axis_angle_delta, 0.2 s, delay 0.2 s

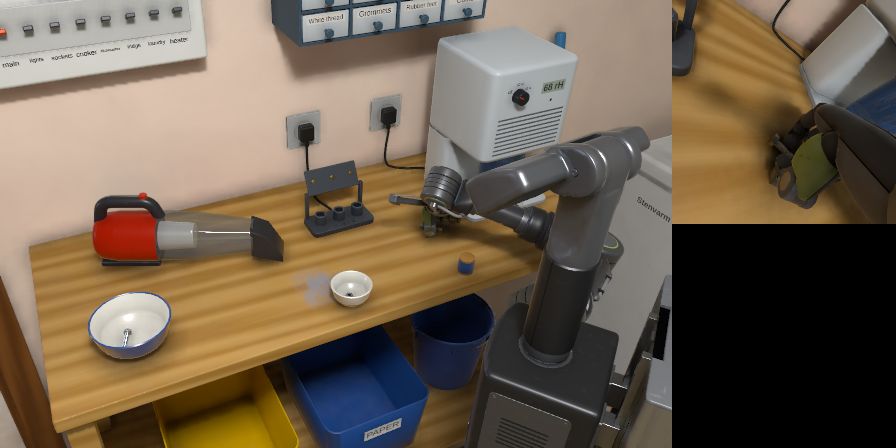R 364 -471 877, 0 0 -100, 20 -98 0, 5, tips 19 35 96, 22 62 96, 7 50 66, -12 46 59, -25 44 55. Camera 25 653 1722, 37 -72 -58, -89 -46 1

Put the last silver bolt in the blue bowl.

position: 0.0 -0.1 0.9; rotation: 0.11 0.94 -0.34 0.2; gripper: 0.0; thumb: 0.1 0.3 -0.1; index: 0.1 -0.2 -0.1; middle: 0.0 0.0 -0.1; ring: 0.0 0.0 -0.2; little: 0.0 0.0 -0.1
